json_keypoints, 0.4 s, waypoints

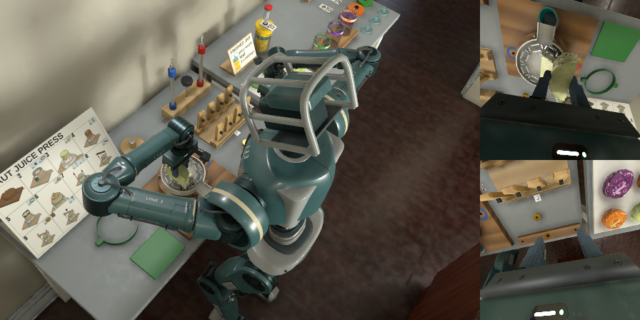R 289 -356 202, -1 -1 -100, -1 -100 1, 64. L 332 87 208, 1 0 -100, 3 100 1, 36. Base. Camera -175 659 1395, 26 -50 -82, -80 -59 11
{"right": {"points": [289.9, -354.3, 322.4, 289.5, -314.1, 201.8, 288.9, -398.0, 203.0]}, "left": {"points": [330.3, 86.2, 328.1, 332.4, 114.7, 208.3, 330.8, 58.8, 208.0]}, "base": [0.0, 0.0, 0.000]}

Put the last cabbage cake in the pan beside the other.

{"right": {"points": [287.3, -355.3, 322.9, 288.7, -314.2, 202.6, 288.0, -398.0, 203.2]}, "left": {"points": [359.2, 15.3, 303.1, 360.7, 42.1, 183.0, 360.2, -12.7, 183.3]}, "base": [0.2, 0.0, 0.000]}
